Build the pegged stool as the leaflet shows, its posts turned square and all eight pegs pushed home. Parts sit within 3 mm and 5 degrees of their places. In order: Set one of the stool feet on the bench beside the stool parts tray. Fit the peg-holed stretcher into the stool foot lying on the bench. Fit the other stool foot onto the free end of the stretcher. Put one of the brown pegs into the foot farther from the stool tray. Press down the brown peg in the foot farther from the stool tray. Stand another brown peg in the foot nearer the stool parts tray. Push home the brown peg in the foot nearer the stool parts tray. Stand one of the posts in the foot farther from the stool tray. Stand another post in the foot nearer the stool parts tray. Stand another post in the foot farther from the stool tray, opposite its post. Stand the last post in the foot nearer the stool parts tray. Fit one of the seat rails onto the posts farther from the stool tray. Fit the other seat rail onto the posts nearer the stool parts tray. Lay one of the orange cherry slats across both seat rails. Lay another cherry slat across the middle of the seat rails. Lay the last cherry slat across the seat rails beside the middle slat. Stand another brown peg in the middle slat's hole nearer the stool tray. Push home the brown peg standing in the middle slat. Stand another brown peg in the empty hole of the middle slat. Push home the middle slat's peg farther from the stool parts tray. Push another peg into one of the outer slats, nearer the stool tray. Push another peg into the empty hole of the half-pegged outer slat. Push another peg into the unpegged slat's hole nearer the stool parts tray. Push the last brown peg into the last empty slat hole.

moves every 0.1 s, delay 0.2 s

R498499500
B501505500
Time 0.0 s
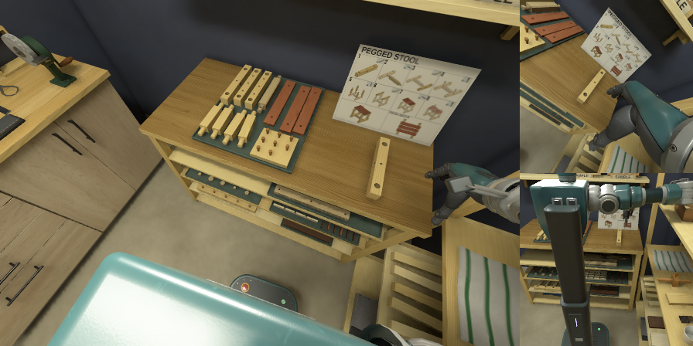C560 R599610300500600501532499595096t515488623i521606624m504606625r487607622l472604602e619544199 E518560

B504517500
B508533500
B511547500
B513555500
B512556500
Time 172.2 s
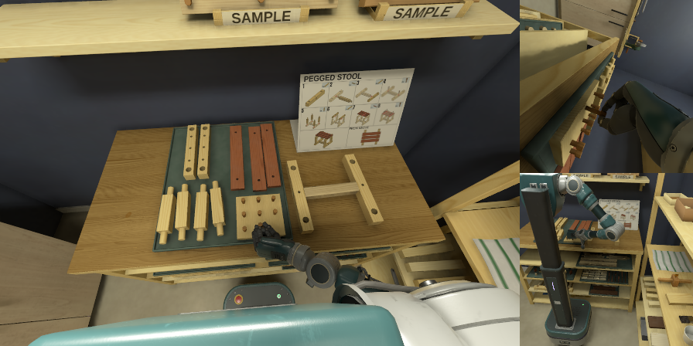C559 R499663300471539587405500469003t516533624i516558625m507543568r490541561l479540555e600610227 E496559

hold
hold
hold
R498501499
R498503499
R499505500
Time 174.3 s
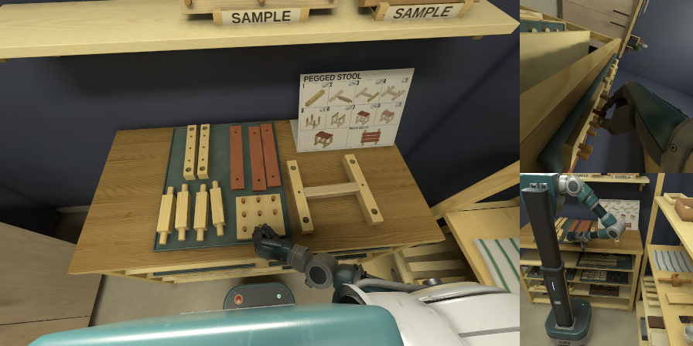C559 R499667300471539587405500469005t516532625i516560626m507543568r490541561l479540555e601610232 E496559

Ri499504500m500500502r500500502l500500502
Rt500499500i499503500m500499503
Rm500499504
R498498500r500500502l500500502
R498489500m499500502r500500502
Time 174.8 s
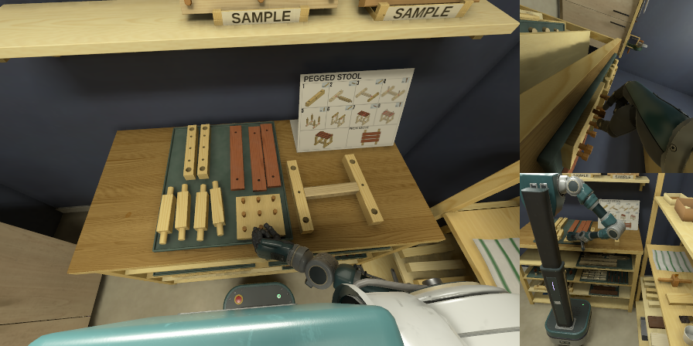C559 R499667300471539587405500469011t515528625i515564626m507543570r490541562l479540556e601610232 E496559

R497477499499500500500m499501502r500500502l500500502
R501466498494499501500r500500502
R508462498490500501500
R518469503489505502500r500499501
R527481510489511503500
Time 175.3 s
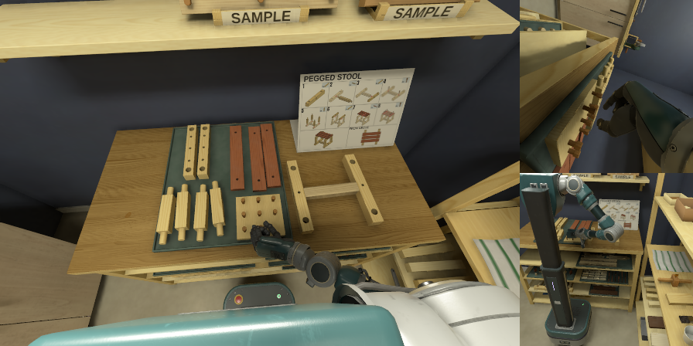C559 R499660300470542586405499468011t515528625i515565626m506543573r490541565l478540559e597611220 E496559

R531491514490515505500
R532495516490517505500
R531498515491518505500
R531498515492518505500
R530499515492518505500
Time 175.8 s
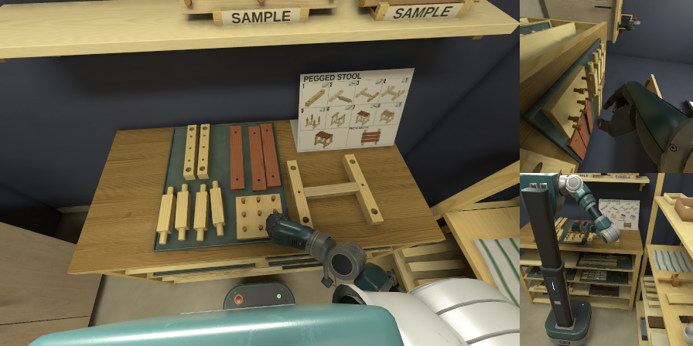C559 R513651304482556581402488486011t515528625i515565626m506543574r490540566l478540559e595608207 E496559

R531499517492518505500e477508482
R531500517492518505500e474511484
R531500517493518505500e473513488
R531500517493518505500e472515492
R531500517493518505500
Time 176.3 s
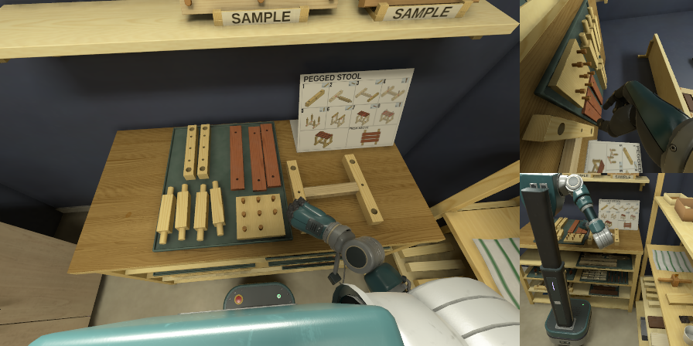C559 R530651311500567575404479519011t515528625i515565626m506543574r490540566l478540559e585611198 E496559

R532500517492518505500
R532500517492518504500
R532500518492518504500
R531500518492518505500
R532500517492518505500e478519519
